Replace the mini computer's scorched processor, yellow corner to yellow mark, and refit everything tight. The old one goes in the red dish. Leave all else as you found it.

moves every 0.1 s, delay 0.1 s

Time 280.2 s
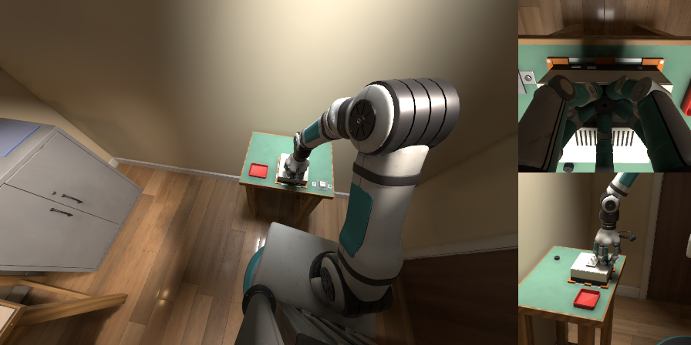C560 R543691353500600500447500584020t500483646i516494646m511514646r490514646l484495646e549546292

R500499500501446500500
R500499500501447500500m488487490l518505490
R500499499500447500500
R500499499500446500500
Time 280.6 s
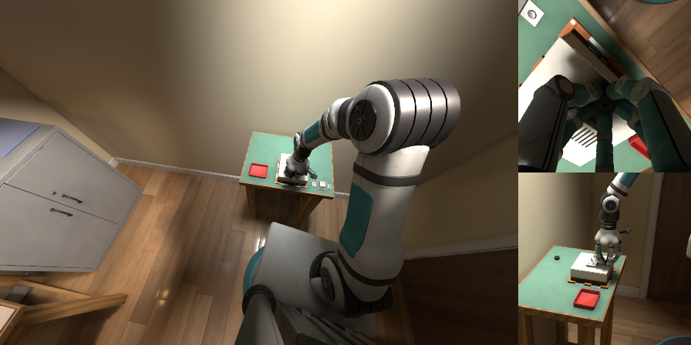C560 R543691353500600500405500531019t500483646i516494646m511514646r490514646l484495646e549546292

R500499499500446500500
R500499499500446500500
R500499499500446500500t500509495i485505492m490488492r510490493l515505491
R500499499500447500500t500504498i493502497m496495497r504496497l506502497
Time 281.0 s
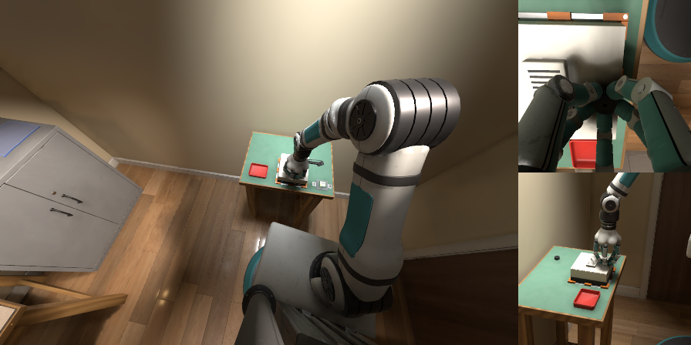C560 R543691353500600500416500446020t500483646i517494647m511514646r489514646l484494647e549546292

R500499499500447500500t500499500i500499500m500501500r500501500l499500500
R500499499500454500500
R500499499500464500500t500499500i500500499m500500499r500501500l499500500
R501499499500478500500i500500499m500500499r500501500
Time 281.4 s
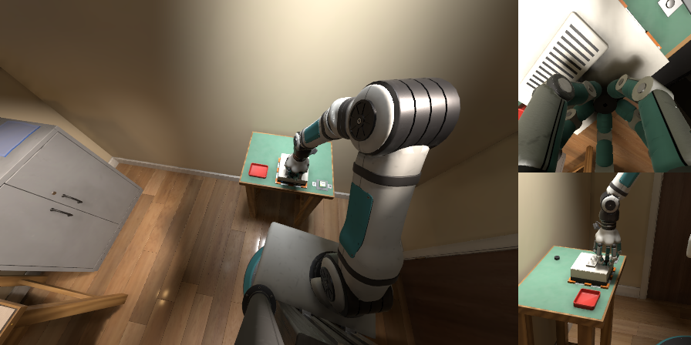C560 R543691353500600500471500404023t500481646i518494647m512516647r489516646l482494647e549546292

Rt500498500i502499500m501501500r499502500l498499500
Rt500496500i504498500m502503500r498503500l496499500
Rt500497500m502503500
Rl496499500
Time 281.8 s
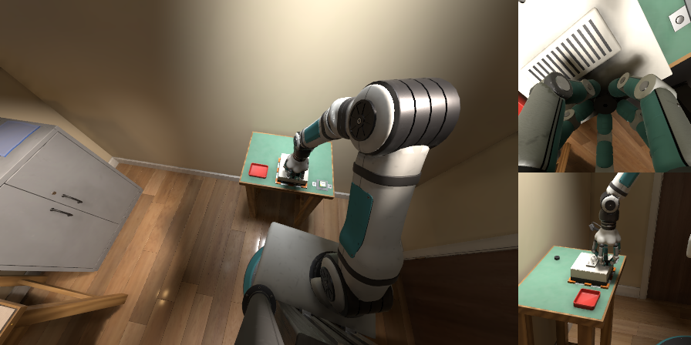C560 R543691353501600500484500401027t500479646i520493647m513517647r488517646l481493647e549546292

Rt500499500
R500499499500508501500
R501499498500519501500t500499500
R502499498501533500500
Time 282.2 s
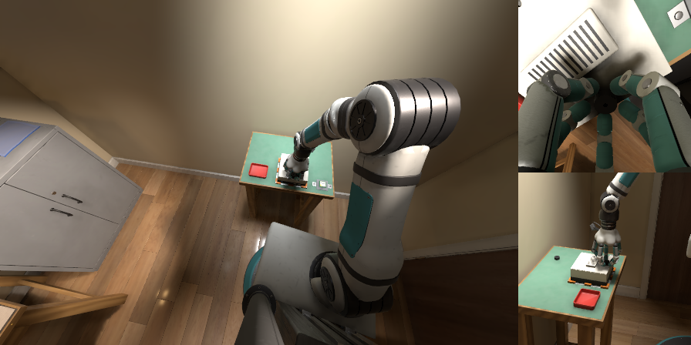C560 R543691353500600500480500402031t500477646i523492647m514519647r486519647l477492647e549546292

R502499498501545500500
R501498499500552500500
R500498499500554500500
R500499499500554500500
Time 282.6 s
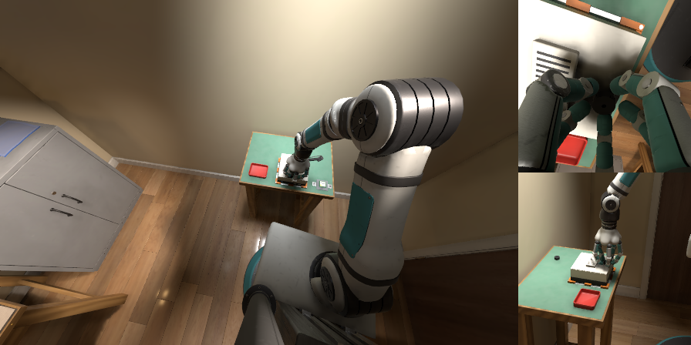C560 R543691352500600500428500431032t500476646i523492647m514519647r486519647l477492647e549546291

R500499499500553500500
R501499499500553500500
R501499499500553500500
R501499499500554500500
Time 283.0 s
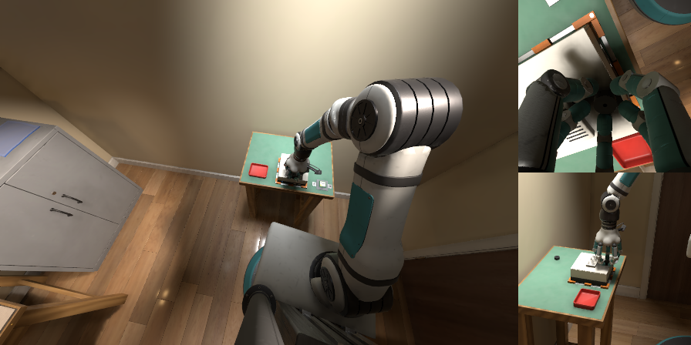C560 R543690352500600500401500512032t500476646i523492647m514519647r486519647l477492647e549546291

R500499499500554500500
R500499499500554501500
R501499499501553501500
R501499499500553500500
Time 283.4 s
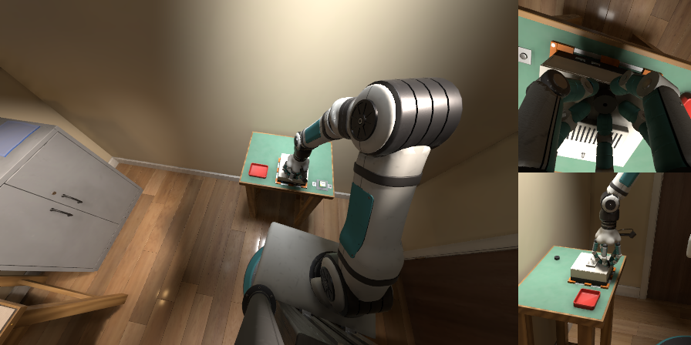C560 R543690352500600500439500579032t500476646i523492647m514519647r486519647l477492647e549546291

R501499499500554500500
R500499499500554500500
R501499499500553500500
R501499499500553500500
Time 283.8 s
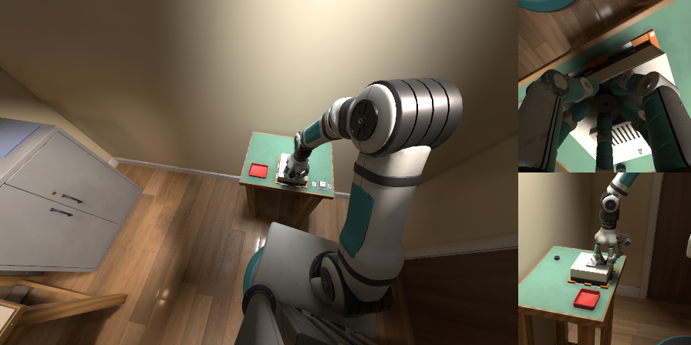C560 R543690352500600500513500599032t500476646i523492647m514519647r486519647l477492647e549546291

R501499499500554500500
R500499498500554500500
R500499498501553500500
R500499499501553500500
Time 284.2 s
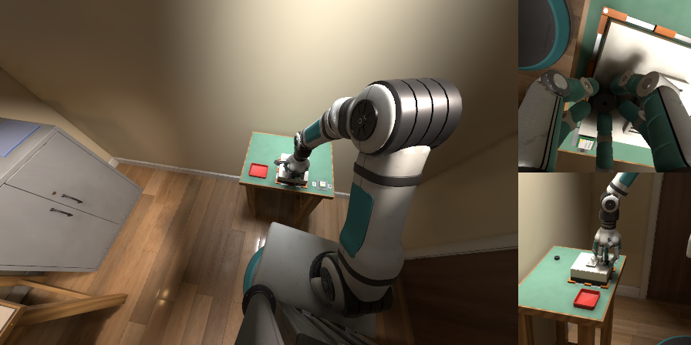C560 R543690352500600500579500561032t500476646i523492647m514519647r486519647l477492647e549546292

R501499499500554500500
R501499499500554501500
R501499499501554500500
R500499499500553500500
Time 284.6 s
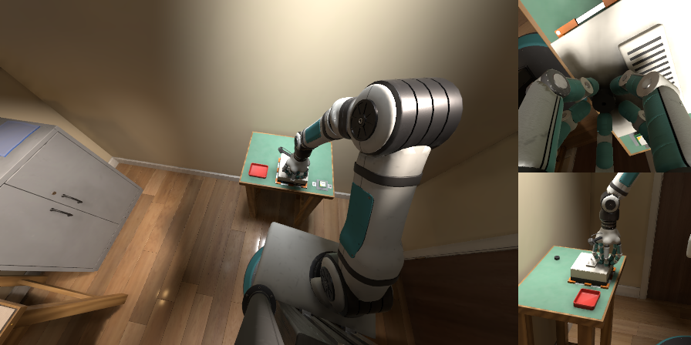C560 R543690352500600500600500496032t500476646i523492647m514519647r486519647l477492647e549546291

R500499499500553500500
R501499499500554500500
R501499499500549500500t500503500i496502500m498498500r502498500l504501500
R500499499501539500500t500505500i495502500m497496500r503496500l505502500
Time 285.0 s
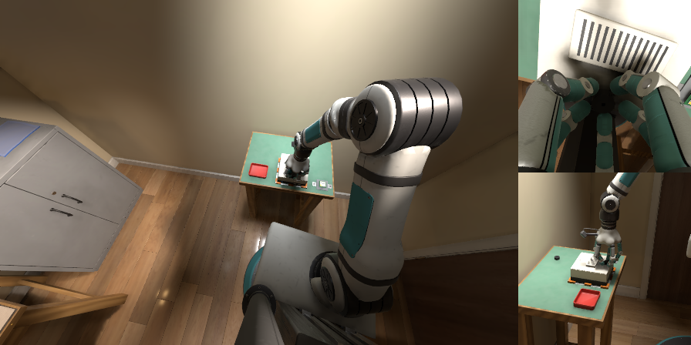C560 R543690352500600500561500421031t500476646i523492647m514519647r486519647l477492647e549546291

R500499498501526500500i495502500l506502500
R500499498500512500500t500505500i494502499m497496500r503496500l506502499
R501499499500498500500t500499500m497496500r503495500l506502500
R501499499500484500500t500501499i498501499m499499499r501498499l503501498
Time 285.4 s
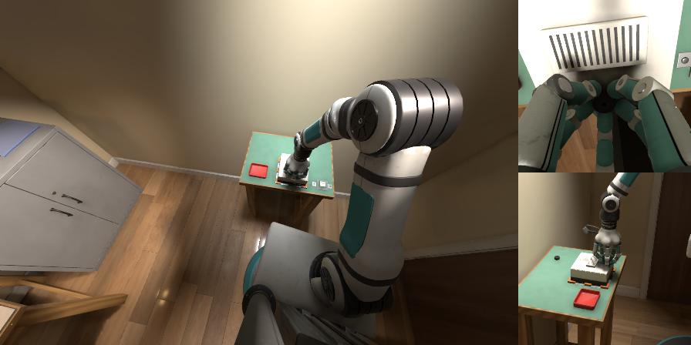C560 R543690352500600500533500406023t500480647i518494647m511516647r489516647l481494647e549546291

R501499499500470500500t500504498i494502497m497496497r504494496l507502496
R501500499500457500500t500509496i490503494m495493495r506492494l511504493
R501499499500450500500t500510495i487504493m494491494r508490493l514505492
R501499499500447500500i487503493
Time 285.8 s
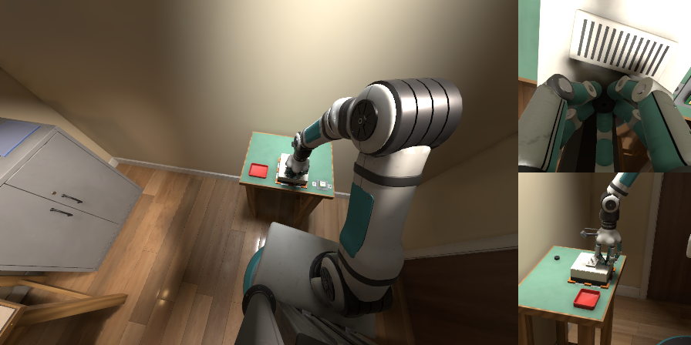C560 R543691352500600500568500426021t500481646i517495647m510515646r489515647l483494647e549546291

R501499499500446500500l513506493
R501499499500446500500t500508496l512506493
R501499499500447500500i487502493
R501499499500447500500
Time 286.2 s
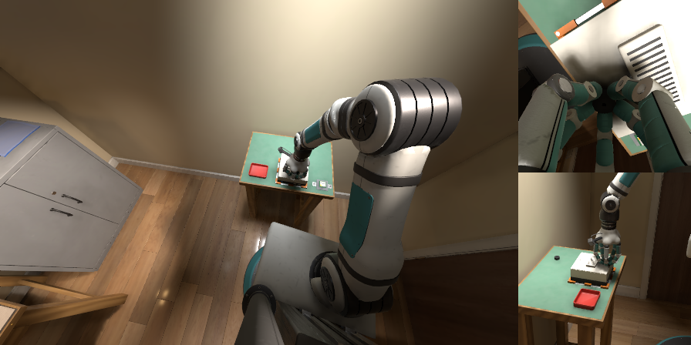C560 R543691353500600500600500505020t500481646i517495646m510514646r490514646l483494647e549546292

R501499499500446500500
R501499498500446500500
R501499498500446500500
R501499499500447500500
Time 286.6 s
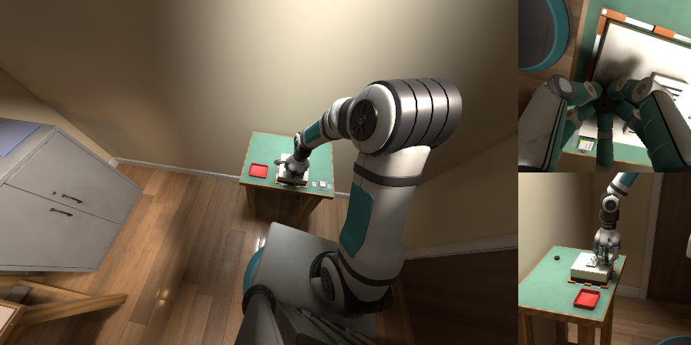C560 R543691352500600500567500574020t500482646i517495647m510514646r490515646l483494646e549546291

R501499499500447500500
R501499498500446500500
R501499498500446500500
R501499499500446500500
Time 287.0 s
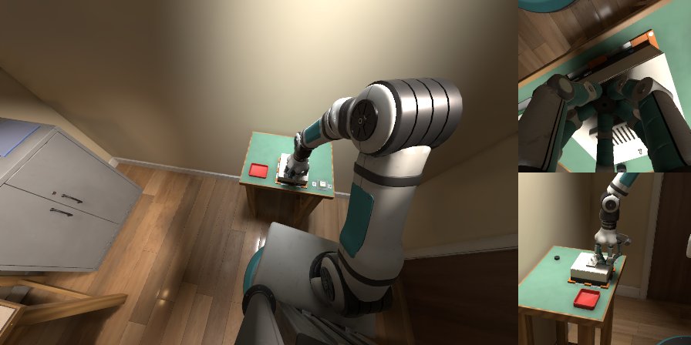C560 R543691353500600500504500600020t500482646i517495647m511514646r490515646l483495646e549546291

R501499499500447500500
R501499499500447500500
R502499499500446499500
R502499499500446499500i487501493r506489493l512504494
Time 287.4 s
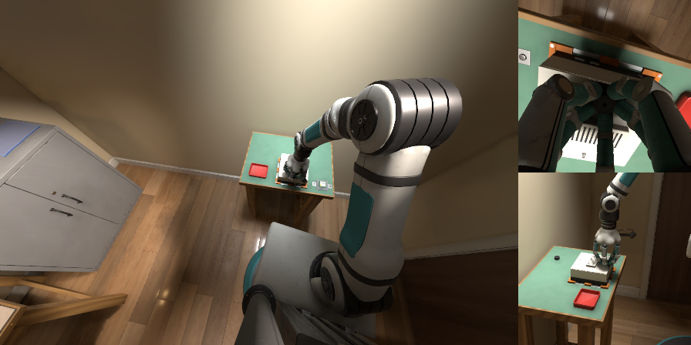C560 R543691353500600500432500574020t500482646i517495647m511514646r490515646l483495646e549546292

R501499499500446500500
R501499499500446500500
R501499499500447500500
R501499499501447500500
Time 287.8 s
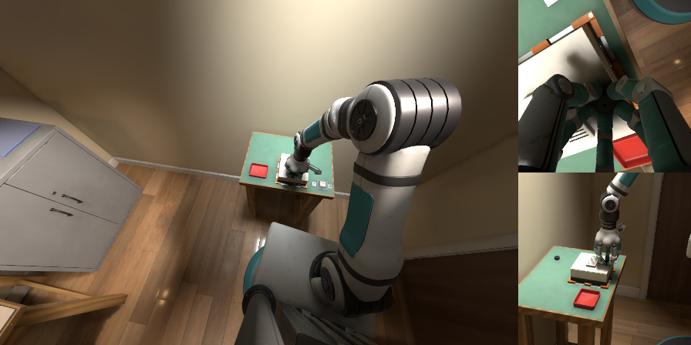C560 R543691352500600500400500494020t500482646i517495646m511514646r490515646l483495647e549546292

R501499499501446500500
R501499499500446500500t500505498i491501496m496494497r505493496l508502496
R501499499500446500500t500501499i498500499m499499499r501498499l502501499
R501499499500449500500t500499500i501500500m501500500r500501500l499500500
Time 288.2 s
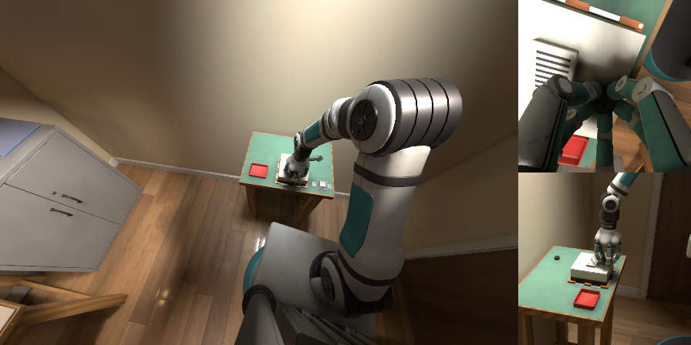C560 R543691352500600500434500425021t500482646i517495646m510515646r490515646l483494647e549546292

R501499499500458500500m501501500
R501499499500469500500t500499500i501499500r500500499
R501499499500484500500t500499500i501499500m501501500r500500499l499500500
Rt500496500i503498500m502502500r498503500l497499500
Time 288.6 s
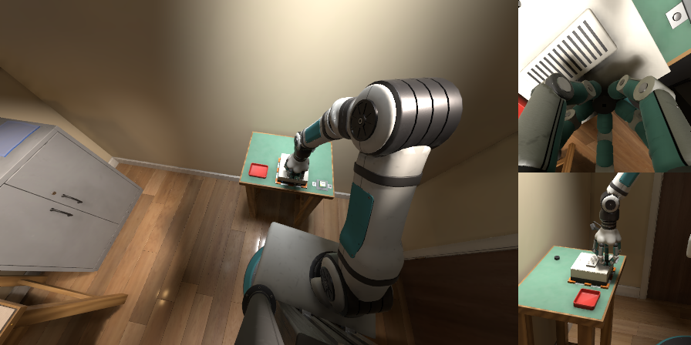C560 R543690352500600500484500401024t500480646i518495647m511516646r488517647l481494647e549546291

Rt500497500r498503500l497499499
hold
R500499499501502500500i502499500m501501500l498499500
R500499499501512500500m501501500
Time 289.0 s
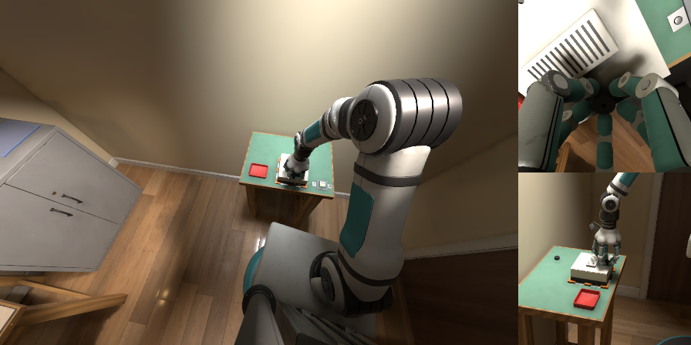C560 R543690352500600500484500401030t500477646i521493647m513518646r486519646l479493646e549546291

R500499498500525500500t500499500
R500499498500539500500i501500500
R500499499500549500500m501501500
R500499499500553500500
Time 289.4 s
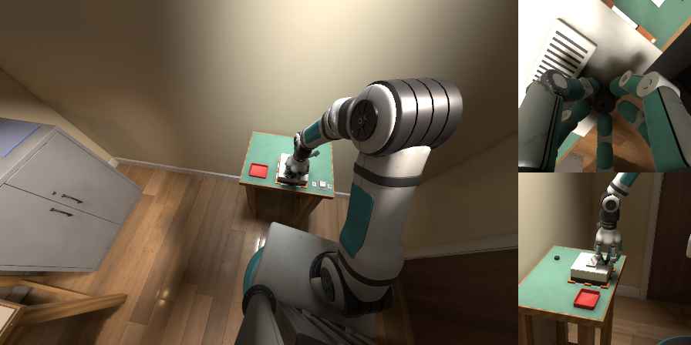C560 R543690352500600500444500417031t500476646i522493646m514519646r486519646l478493647e549546291

R501499499500553501500
R501499499500553500500
R501499499500554500500
R500499499500554500500
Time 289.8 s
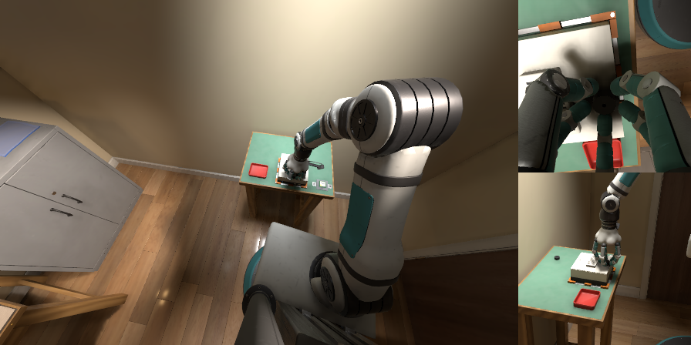C560 R543690352500600500402500480032t500476646i523493646m514519646r486519646l478493647e549546291

R500499499500554500500
R500499499500553500500
R501499499501553500500
R501499499501554500500
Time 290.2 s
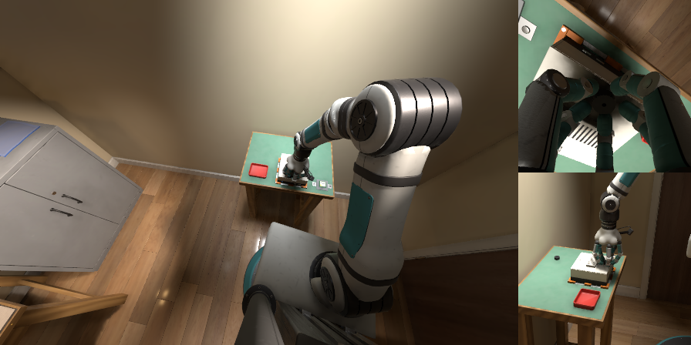C560 R543690352500600500417500556032t500476646i523493646m514519646r486519646l478493647e549546291

R501499499500554500500
R500499499500553500500
R500499499500553500500
R501499498500554501500
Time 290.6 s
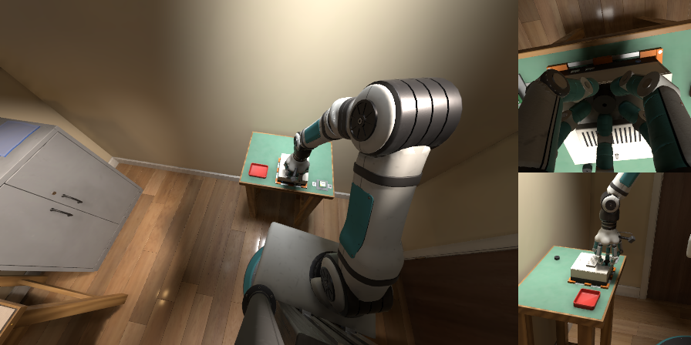C560 R543690352501600500481500598032t500476646i523493646m514519646r486519646l478493647e549546291

R501499499500554501500
R501499499500554500500
R500499499500553500500
R500499499501553500500
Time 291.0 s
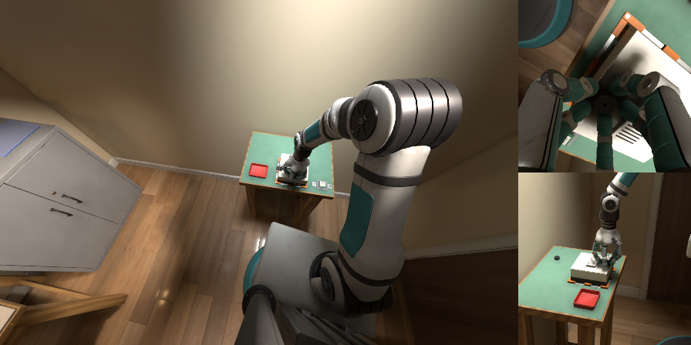C560 R543690352500600500557500582032t500476646i523493646m514519646r486519646l478493647e549546291

R501499499501554500500
R501499498500554500500
R501499498500554500500
R500499499500553500500
